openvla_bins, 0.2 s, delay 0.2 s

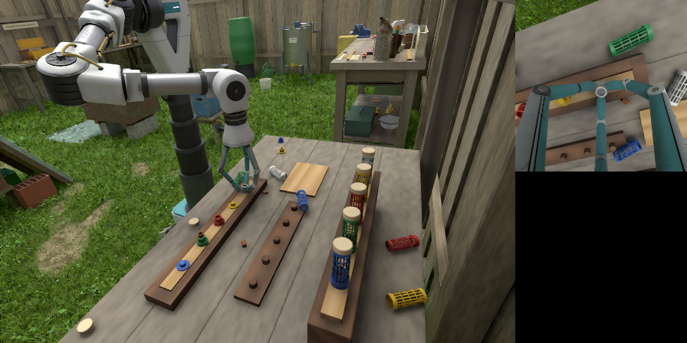R -38 45 844, 9 86 51, 95 -23 22, 21, tips 0 -18 199, 14 7 198, -14 8 199. Base. Camera 1303, -9 -86 -51

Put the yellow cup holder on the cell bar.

137 109 139 128 128 128 39 128 127 128 129 129 129 128 128 128 128 128 128
